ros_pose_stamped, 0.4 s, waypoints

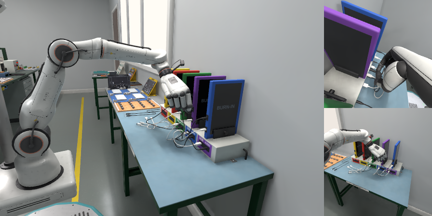R 694 -141 169, 30 -5 -95, -16 -99 0, 0, tips 22 57 155, 26 75 157, 9 64 90, -15 61 80, -31 59 72. Base. Camera 187 -812 452, 47 83 -30, 88 -48 2
pose: {position: {x: 0.6942, y: -0.1407, z: 0.1690}, orientation: {x: 0.985, y: -0.081, z: 0.151, w: 0.013}}
gripper: {position: 0.0000}
thumb: {thumb_x: 0.0215, thumb_y: 0.0572, thumb_z: 0.1551}
index: {index_x: 0.0263, index_y: 0.0753, index_z: 0.1574}
middle: {middle_x: 0.0093, middle_y: 0.0638, middle_z: 0.0896}
ring: {ring_x: -0.0148, ring_y: 0.0608, ring_z: 0.0797}
little: {little_x: -0.0312, little_y: 0.0592, little_z: 0.0723}
base: {forward: 0.0000, left: 0.0000, turn_left: 0.000}

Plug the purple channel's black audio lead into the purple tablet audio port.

pose: {position: {x: 0.7060, y: -0.1418, z: 0.1710}, orientation: {x: 0.985, y: -0.079, z: 0.153, w: 0.014}}
gripper: {position: 0.0003}
thumb: {thumb_x: 0.0280, thumb_y: 0.0840, thumb_z: 0.1381}
index: {index_x: 0.0322, index_y: 0.0504, index_z: 0.1394}
middle: {middle_x: 0.0093, middle_y: 0.0639, middle_z: 0.0896}
ring: {ring_x: -0.0151, ring_y: 0.0611, ring_z: 0.0792}
little: {little_x: -0.0305, little_y: 0.0592, little_z: 0.0730}
base: {forward: 0.0001, left: 0.0000, turn_left: 0.000}
